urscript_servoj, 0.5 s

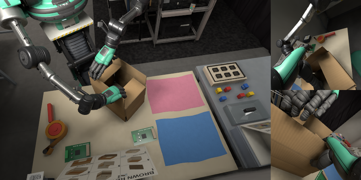R joints 58 7 -38 37 87 -84 -89, 549 -24 1009, -3 25 -97, -17 95 25, 40, tips 15 19 124, 21 74 125, 4 75 125, -13 70 122, -28 79 109. L joints 60 38 -64 107 81 -68 -20, 414 7 1096, 0 1 -100, -17 98 1, 96, tips 14 36 107, 21 -130 107, 4 -130 109, -13 -131 105, -30 -122 86. Torso joints 422. Base. Camera 906 -169 1711, -41 31 -86, 60 80 0
servoj([1.0108, 0.1288, -0.6688, 0.6487, 1.5174, -1.4574, -1.5527]) # right
rq_move(148) # right
set_thumb([0.015, 0.019, 0.124]) # right
set_index([0.021, 0.074, 0.125]) # right
set_middle([0.004, 0.075, 0.125]) # right
set_ring([-0.013, 0.070, 0.122]) # right
set_little([-0.028, 0.079, 0.109]) # right
servoj([1.0425, 0.6596, -1.1159, 1.8588, 1.4077, -1.1806, -0.3535]) # left
rq_move(0) # left
set_thumb([0.014, 0.036, 0.107]) # left
set_index([0.021, -0.130, 0.107]) # left
set_middle([0.004, -0.130, 0.109]) # left
set_ring([-0.013, -0.131, 0.105]) # left
set_little([-0.030, -0.122, 0.086]) # left
set_torso([0.422])
set_base([0.000, 0.000, 0.0000])

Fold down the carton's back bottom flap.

servoj([1.0789, 0.1241, -0.7224, 0.6739, 1.4605, -1.5340, -1.5187]) # right
rq_move(164) # right
set_thumb([0.015, 0.023, 0.124]) # right
set_index([0.021, 0.072, 0.125]) # right
set_middle([0.004, 0.073, 0.125]) # right
set_little([-0.027, 0.078, 0.109]) # right
servoj([1.0425, 0.6601, -1.1159, 1.8600, 1.4074, -1.1806, -0.3527]) # left
set_thumb([0.015, 0.036, 0.106]) # left
set_middle([0.004, -0.130, 0.108]) # left
set_ring([-0.013, -0.130, 0.105]) # left
set_little([-0.030, -0.125, 0.083]) # left
set_base([0.000, 0.000, 0.0001])
